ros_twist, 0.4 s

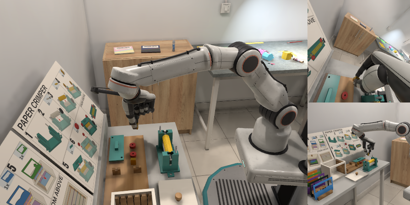R 661 118 99, 0 0 -100, -16 -99 0, 0, tips 21 52 176, 23 80 178, 9 63 95, -14 58 84, -30 58 76. Base. Camera 511 891 678, 8 -85 -53, -100 -9 -1

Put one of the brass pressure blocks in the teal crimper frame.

twist: {linear: {x: -0.120, y: 0.128, z: 0.081}, angular: {x: 0.00, y: -0.01, z: 0.25}}
gripper: {position: 0.000}
thumb: {thumb_x: 0.000, thumb_y: 0.000, thumb_z: 0.000}
index: {index_x: 0.000, index_y: 0.000, index_z: 0.000}
middle: {middle_x: 0.001, middle_y: 0.003, middle_z: -0.010}
ring: {ring_x: -0.001, ring_y: 0.005, ring_z: -0.007}
little: {little_x: -0.001, little_y: 0.002, little_z: -0.005}
cmd_vel: {linear: {x: 0.000, y: 0.000}, angular: {z: 0.000}}
